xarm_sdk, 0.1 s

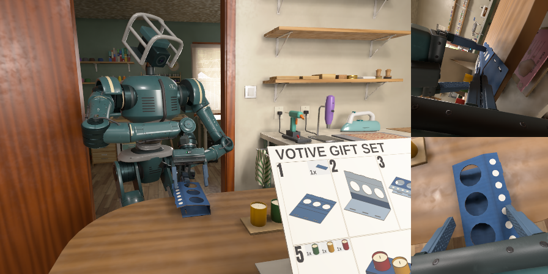R 495 -83 53, 46 -21 -86, -42 -91 0, 93. L 432 -63 37, 91 -41 -1, -6 -12 -99, 1. Base. Camera 1169 -511 362, -79 58 -18, 59 81 -1
right.set_servo_cartesian([494.6, -83.3, 52.5, 180.0, -30.4, -24.8])
right.set_gripper_position(718)
left.set_servo_cartesian([432.4, -63.4, 36.7, -90.4, -7.9, -114.4])
left.set_gripper_position(11)
base.move(0.0, 0.0, 0.0)

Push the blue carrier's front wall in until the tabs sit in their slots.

right.set_servo_cartesian([494.7, -83.2, 28.4, 180.1, -30.2, -24.8])
left.set_servo_cartesian([432.3, -63.6, 39.7, -90.1, -8.3, -114.5])
left.set_gripper_position(4)
base.move(0.0, 0.1, 0.0)
